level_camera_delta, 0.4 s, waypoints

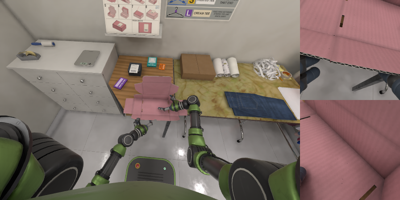R 120 774 487, -59 52 61, 62 -19 76, 120, tips 0 -69 145, 12 66 147, -12 68 147. L -44 795 330, 12 63 77, 98 -19 0, 78, tips 0 47 146, 12 -48 147, -12 -49 147. Base. Camera 1543, 0 84 55, 100 0 0

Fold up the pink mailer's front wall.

R499512496501498495502t500495498i500494502m500501500 L502454543477487518503t500502500i500500500m500499500 B500500500
